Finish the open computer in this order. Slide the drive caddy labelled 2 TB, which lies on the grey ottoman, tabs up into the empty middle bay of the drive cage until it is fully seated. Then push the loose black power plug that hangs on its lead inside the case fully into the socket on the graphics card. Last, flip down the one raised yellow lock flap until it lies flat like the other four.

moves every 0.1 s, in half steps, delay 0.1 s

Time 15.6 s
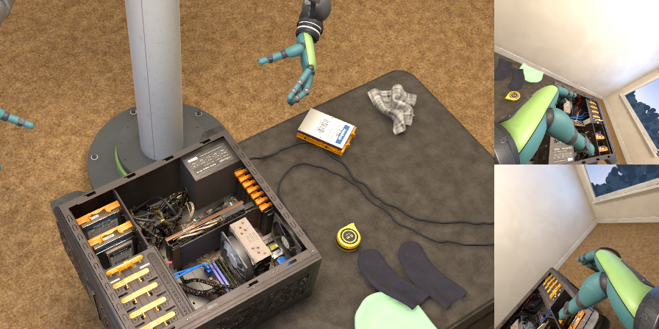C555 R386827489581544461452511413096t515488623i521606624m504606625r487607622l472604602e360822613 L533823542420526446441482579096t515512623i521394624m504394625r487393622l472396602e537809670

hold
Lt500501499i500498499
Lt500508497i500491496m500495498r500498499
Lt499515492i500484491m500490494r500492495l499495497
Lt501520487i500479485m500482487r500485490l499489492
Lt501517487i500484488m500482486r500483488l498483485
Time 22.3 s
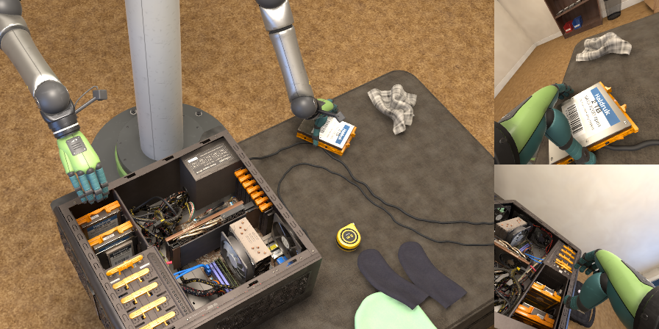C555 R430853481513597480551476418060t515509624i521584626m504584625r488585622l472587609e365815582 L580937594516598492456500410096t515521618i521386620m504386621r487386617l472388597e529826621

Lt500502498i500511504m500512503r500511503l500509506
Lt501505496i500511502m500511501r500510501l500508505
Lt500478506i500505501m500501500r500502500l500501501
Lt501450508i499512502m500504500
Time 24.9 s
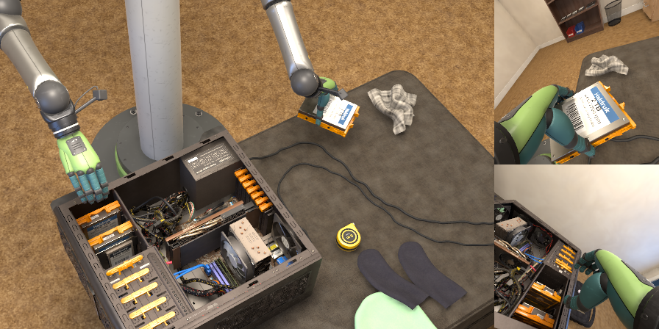C555 R430853481513597480551476418060t515509624i521584626m504584625r488585622l472587609e365815582 L577909592516598493456500410096t515514622i521397624m504397625r488397622l472399603e526825642

hold
hold
R503494505500496500500 L493482493494506501500i499536502l500502501
R507488509500492502500 L482468483488512502500
R506482511500490502500 L476456476482518501500
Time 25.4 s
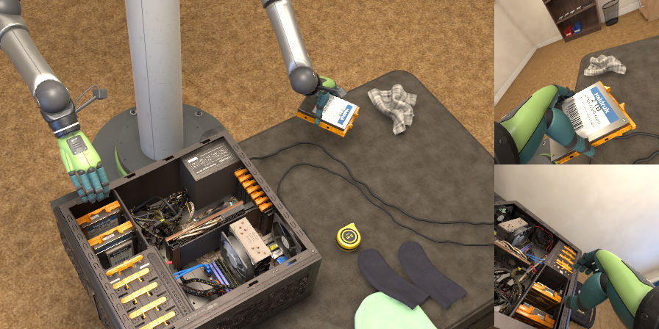C555 R431851482513597480555476420060t515509624i521584626m504584625r488585622l472587609e364815581 L575905589514598486451494413096t515514622i521397624m504397625r487397622l472399603e525824645

R508478513502488502500 L472450471477520502500
R512474516502486502500 L469444467475522502500e498482552
R514470516502484502500 L465440464473524502500e500480551
R513468518501482504500 L465438464473526502500e500478551
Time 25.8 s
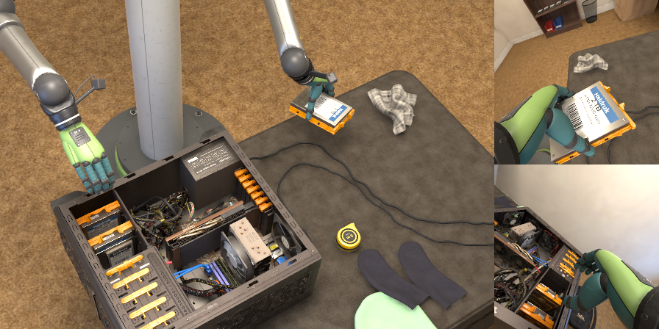C555 R433846485513598482562478425060t515509624i521584626m504584625r488585622l472587609e361812579 L569895582510594468439481424096t515514622i521397624m504397625r487397622l472399603e524821656

R515466523501480504500 L465440464473524504500e501478547
R515464523502480502500 L467440464471524503500e504478541
R517464523502480502500 L465440464471526501500e504478539
R517464523503478505500 L465442464473526502500e506478535
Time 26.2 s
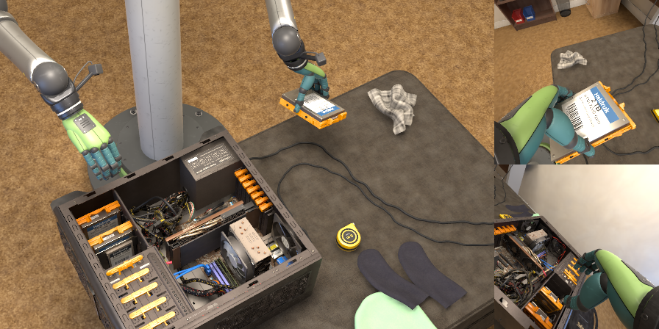C555 R436838491513598485573480435060t515509624i521584626m504584625r488585622l472587609e358809576 L561882573500586449426466442096t515514622i521397624m504397625r487397622l472399603e525816665

R515462521503478505500 L465444464473524504500e509478532
R517464523502480502500 L463448466473524504500t500443500r500510502l499502501e509478530
R517466523502480502500 L461452467471524501500e509478530
R517466523501478504500 L460454469471524501500
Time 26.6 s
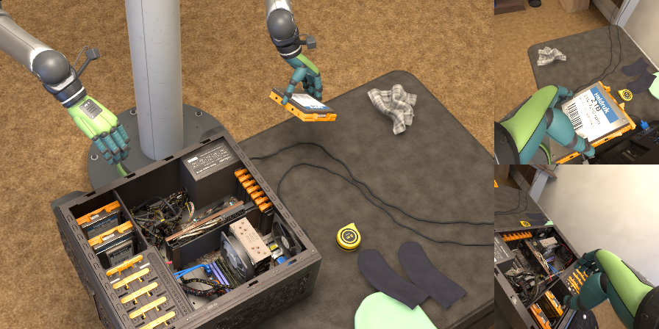C555 R440830496512599488584483448060t515509624i521584626m504584625r488585622l472587609e356805572 L552870565488574433418455465096t515514622i520396624m504397625r487397622l471399604e527812672

R519466521503480505500 L458458469473524504500
R521468524503480505500 L454460468473526504500
R521472524502478502500 L452466468471526501500
R521472522502478502500 L452468470471524501500
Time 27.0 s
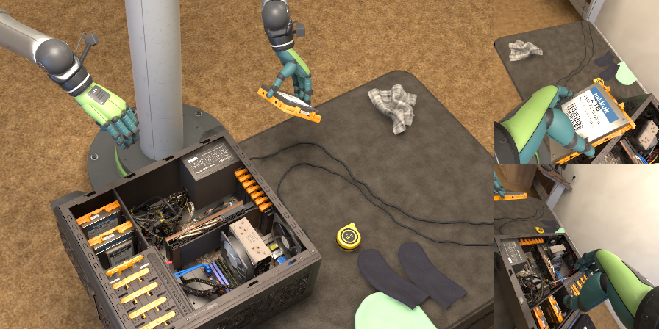C555 R444824501510599491591487461060t515509624i521584626m504584625r488585622l472587609e357802567 L542861557473559424414449492096t515514622i520396624m503397625r487397622l471399604e528808676

R523474522501480504500 L450470470473524504500e515488506
R524476524501480504500 L450474470473524504500i500537503r501509502l501503501e520492503
R524478524503478505500 L448476471473524504500e516494499
R523480522503478505500 L446480473473524502500e513500496
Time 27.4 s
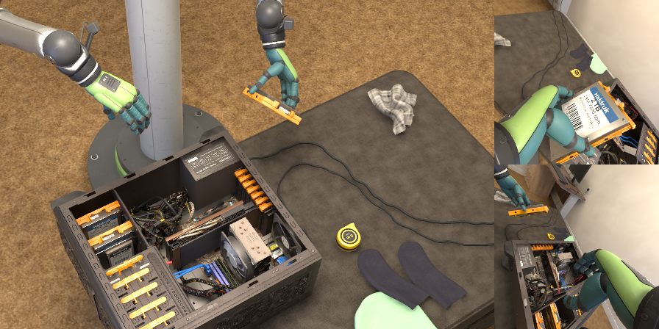C555 R449818506508599494597490477060t515509624i521584626m504584625r488585622l472587609e359799563 L530855550457542420416448518096t515514622i520396624m503396625r487396622l472399603e531806676

R525480522502480502500 L444482471471526501500
R526482524502480502500 L444484471471526503500
R527484523501478504500 L442484472473524504500
R527486523501480504500 L442488472473524502500
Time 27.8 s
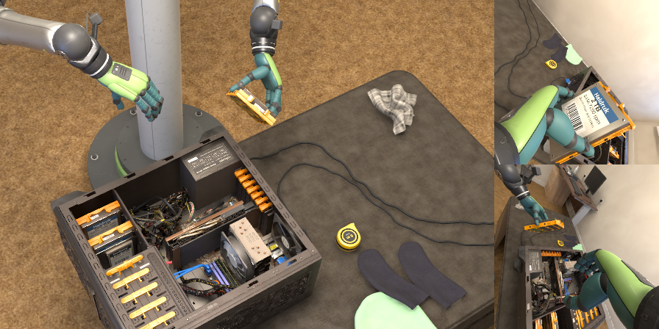C555 R455814511506600496600494492060t515509624i521584626m504584625r488585622l472587609e363797558 L517852543441525423423453544096t514514622i520396625m503396625r487396622l472399603e533808673

R527486523502480502500 L440490472473524502500
R527486523504480503500 L438492472473524502500
R525486520501482504500 L438492472473524502500
R523488520501484504500 L438494472473526504500
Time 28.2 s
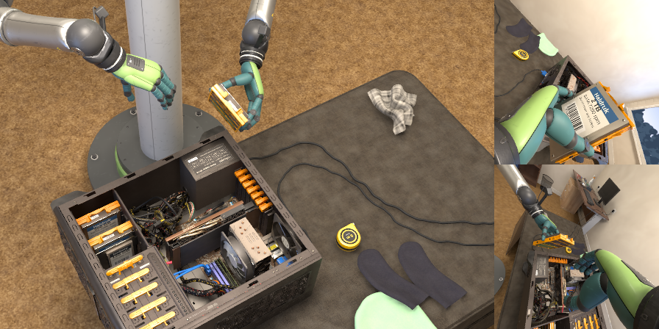C555 R460811516504600498600496507060t515509624i521584626m504584625r488585622l472587609e369795554 L502850537427509432434464566096t514514622i520396625m503396625r487396622l472399603e535813666

R521490520502484502500 L438494472473526504500
R520490515502486502500 L436494471473524502500
R518490515502486502500 L438492472475524502500
R516490515502486502500 L440492472475524502500t502442500i500538502r501508501l499503502e499524441
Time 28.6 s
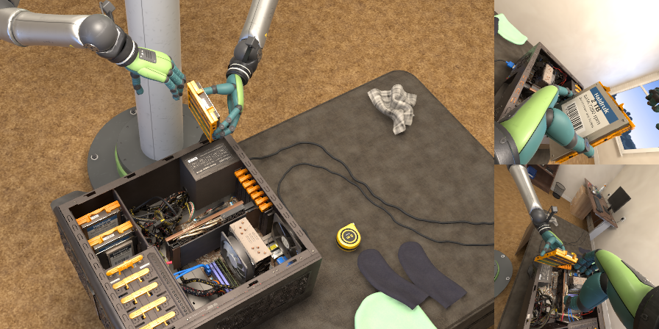C555 R465809520502600499598498519060t515509624i521584626m504584625r488585622l472587609e373793551 L488848531415495447449478583096t514514622i520396625m503396625r487396622l472399603e537818653

R514492512502488502500 L446494473477522502500
R512492512500490502500 L449494478480520501500
R513494510500492502500 L455494479482516501500
R513494510502494500500 L460494482484514501500r501509502l500503501
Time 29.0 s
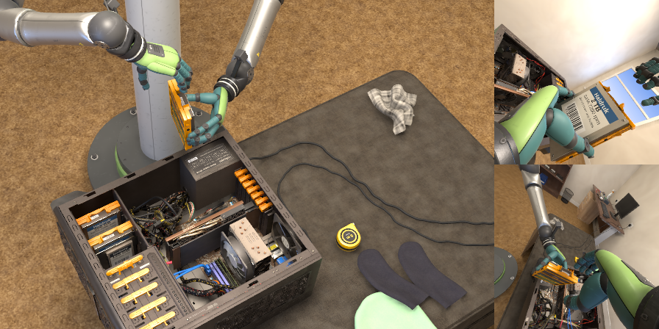C555 R468807523500600499596500526060t515509624i521584626m504584625r488585622l472587609e377792549 L476847527409487462463491592096t514514622i520397625m503396625r487396622l471399604e535822641

R509500508502494500500 L468494485486512502500
R504520503 L476496488490510500500
R502542502t500502500i500498500m500498500r500498500l500498500 L479496491494508499500
R500558502t500507500 L489498494496504499500
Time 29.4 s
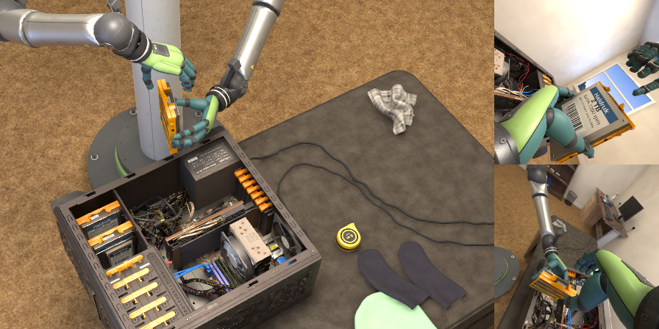C555 R469813524500600500596500529058t515510624i521583626m504584625r488584622l473586609e378794550 L469846524406483471471500596096t514514622i520397625m503397625r487396622l471399604e534824634

R498562500t500503500m500498500l500498500 L498498500
R498560500t500506500i500497500m500498500r500497500l500498500
R500550500t501516498i500491499m500495499r500496500l500497500
R500538500t500501500i500499500m500499500r500497500
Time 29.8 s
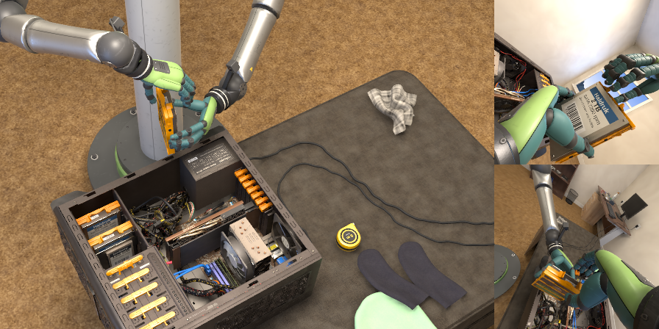C555 R469824524500600500596500529046t515519624i521579625m504581625r488581622l473583609e377798554 L470846524406483471471500596096t514514622i520397625m503397625r487396622l471399604e534824634

R500528502t500496500i500501500m500499500
R500516500
Rt500496500
hold
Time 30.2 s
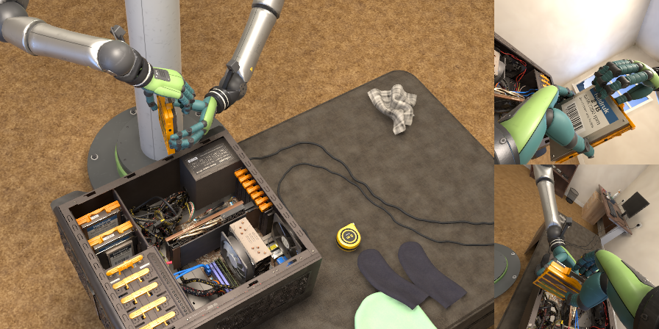C555 R469828524500600500596500529050t515515624i521579625m504580625r488580622l472582609e377800555 L470846524406483471471500596096t514514622i520397625m503397625r487396622l471399604e534824634

hold
R497500506t500505500i500495500m500495500r500495500l500495500 Lt503442500r500509501l501502501
R496500510
R496500510i500495500m500495500r500495500l500495500
R497500508t500504500i500495500m500495500r500495500l500495500
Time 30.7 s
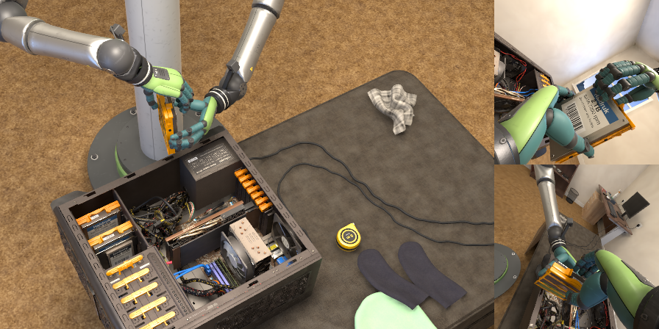C555 R468828525500600500596500529041t515519624i521575625m504575625r488575622l472577609e376800556 L470846524406483471471500596096t514514622i520397625m503396625r487396621l472399603e534824634

Ri500496500m500496500
Rt500503500i500497500m500497500r500497500
Rt501510498i500494499m500497499
Rt500501500i500499500m500499500
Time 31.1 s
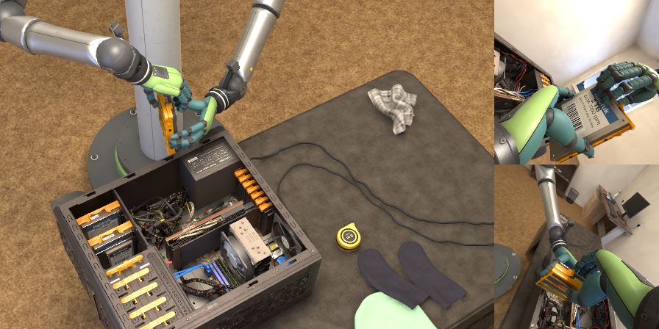C555 R468828526500600500596500529028t516526623i521568625m504570625r488571622l472573609e375800556 L470846524406483471471500596096t514514622i520397625m503396625r487396621l472399603e534824634

Rt500506499i500496499m500498500r500496500l500496500
Rt501521494i500488497m500494499r500494500l500494500
Rt504540482i499477492m500488496r500494500l500494500
Rt507547473i499473489m500486495
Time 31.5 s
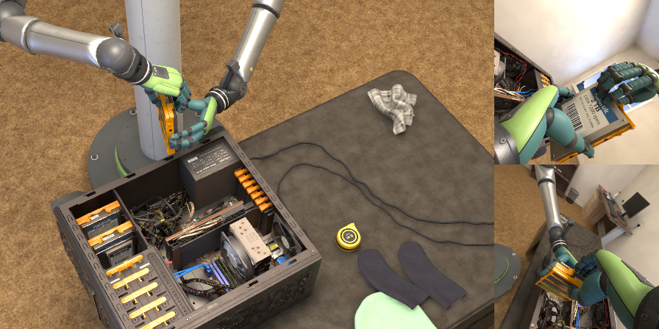C555 R468828525500600500596500529018t515533622i521565625m504566624r488566622l472568609e375800556 L470846524406483471470500596096t514514622i520396625m503396625r487396621l472399604e534824634

Rt506542475i499472488m500487495r500491497
Rt507542475i499469486m501484494r501490496l500496500
Ri500468485m501483493l500496500
Rr501491497
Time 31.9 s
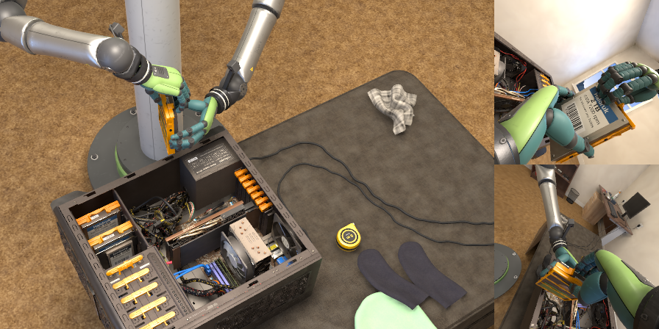C555 R468828526500600500596500529015t516535622i520565625m504565625r488565622l472564609e375800556 L470846524406483471471500596096t514514622i520396625m503396625r487396621l471399604e534824633

Rt506542474l501497499
L498498500t502457504i500528504m500513501r501507501l500502501
Lt501486504i500509503m500504501r500502501l500501500
Lt500501500i500499500m500499500r500499500l500499500
Ri500468485l499500500 Lr500499500l500498499
Lt501500499i501499500m501498500r500498500l500497499
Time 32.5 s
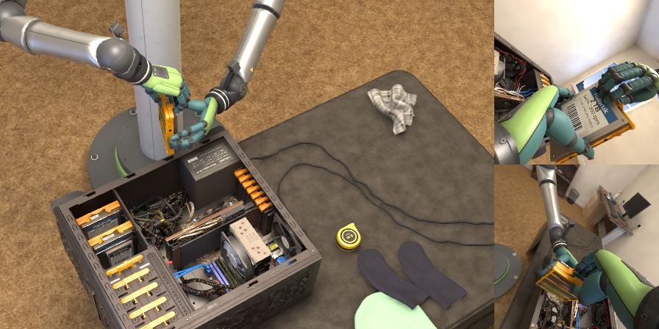C555 R468828526500600501596500529016t516535622i520566625m503565625r487565622l473562608e375800556 L470846524406483472471500596096t512517621i520394624m503395625r486395622l471398603e534824633

Lt501500499m501498499r500497500l500497498
Lt502504497i501495497m500493497r500493497l500494496
Lt502509495i501487492m500489494r501489494l500489491
Lt508513491i501484489m500486491r501486491l499483486
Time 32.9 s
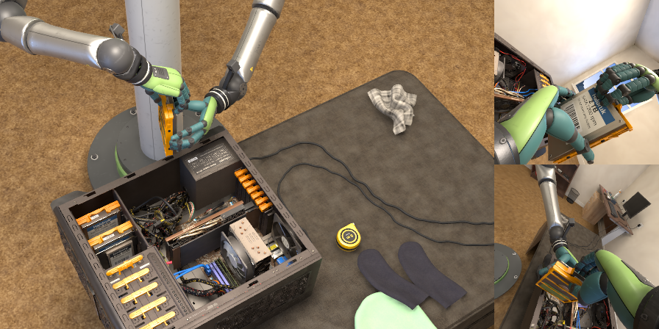C555 R468829525500600500596500529016t517535622i521566625m504565625r488565622l472562608e375800556 L470846524406483471471500596096t513521618i521391623m503390623r486390620l472395602e534824634

Lt502512491i500489493
Rt504541475l501498500 Lt500504497i500496497l499493494
Lt497497502l500500499
Li500501500l501502502
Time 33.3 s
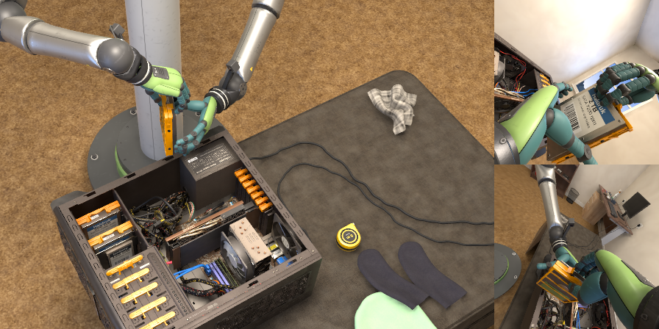C555 R468829526500600500596500529016t517535622i521566625m504565625r488564621l472561608e375800556 L469846524406483471471500596096t516532611i521378614m503378615r487378612l471380590e534824634

Lt499497502
hold
Lt500499500
hold
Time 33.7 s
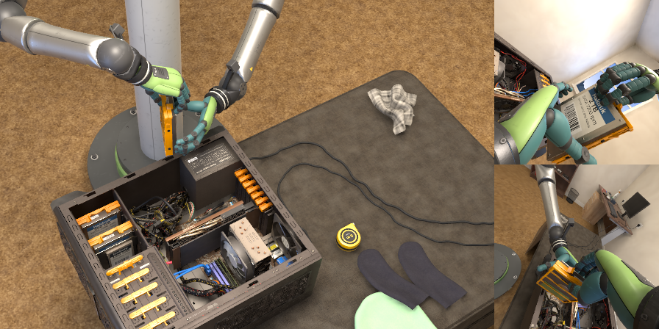C555 R468829525500600500596500529016t518535622i521566625m504565625r488564621l473560609e375800556 L469846524406483471471500596096t514527614i521379614m503378615r487378612l472382591e534824634

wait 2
Rt502542475i498466484l500499500 L519504505
L542508513
R496496497500502500500 L564512518
R491498494500506500500 L570516515499498496500t501498501i500501501m501503502r500503502l500502502
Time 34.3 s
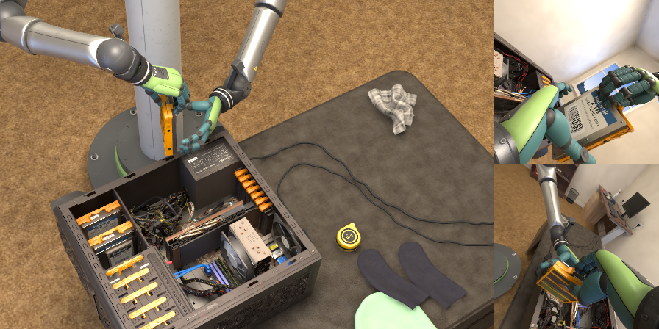C555 R468829525500600500596500529016t517534622i522566625m504565625r488564621l472560609e375800556 L476847526406483471471500596096t514527614i521379614m503378615r487378612l472382591e539822635

R485500490500508500500 L563518498496494485500t501497502m501501500
R482500489500510500500 L544518481494492473500t501486506i500506503m500504501r500505503l500504504
R478502486500514500500m501483492l500501500 L518516464493490467500t501497502i500504503m500504503r500504503l500504503
R476502484500516500500 L499514457491490466500t500499501i500503503m500503503r500505503l500505504
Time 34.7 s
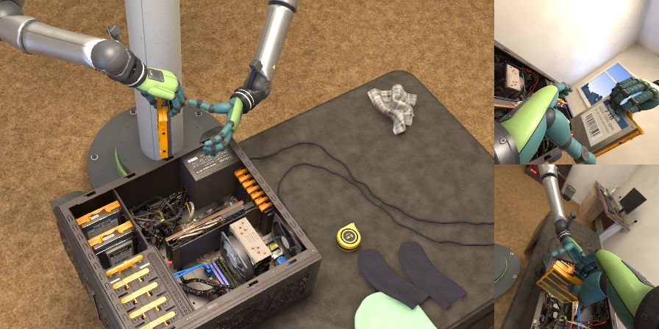C555 R464829523500600500598500522016t517534622i522566625m504565625r488564621l472560609e372801558 L487851524406496467467507594096t515519618i521382616m504381616r487382615l472385594e543821635

R471504481500518500500 L489512456493490467500i500502502m500503503r500505503l500504503
R469506479500520500500t501541475l500498500 L487512455494492465500t500498502i500505503m500504503r500505503l500505504
R467506477500520500500 L484512459494494465500i500506503m500504503r500504503
R466504474500522500500 L486514461496494465500t500497502i500505503m500505503r500504503l500504503
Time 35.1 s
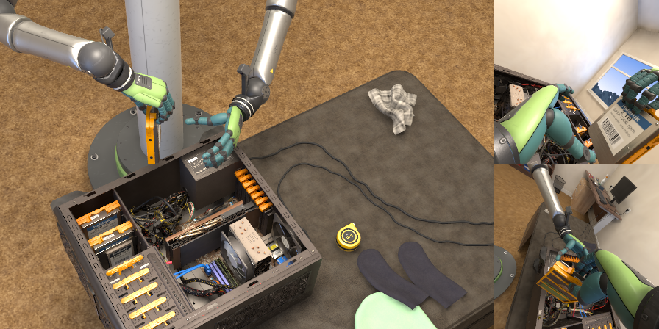C555 R458831519500600501600500508016t517534622i522566625m503565625r488564621l472560609e366801561 L485855514410518460465522591096t515520619i521386619m504386621r487388618l472391599e540823629

R468506475498522500500l500501500 L486512463496496463500i500504502m500505503r500504502l500503502
R470508473498522500500 L485512465496498463500t500495503i500503503m500505503r500505502l500504502
R472506471500522498500 L487512468498498463500i500503502m500505502
R472506473500522498500t501541476l500499500 L487512470498500463500t500494502i500504502m500505501r500505500l500502501
